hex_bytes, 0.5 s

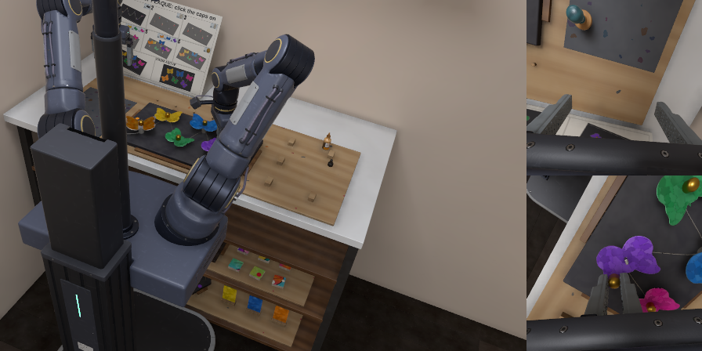R -2 959 1249, 0 100 -1, -33 1 94, 15. L -402 923 1610, 0 100 0, -99 0 17, 108. Base. Camera 1905, 9 65 75, 99 -13 0

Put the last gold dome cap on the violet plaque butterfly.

8AB8BB897800800800FFF80080080080080080003F800800800
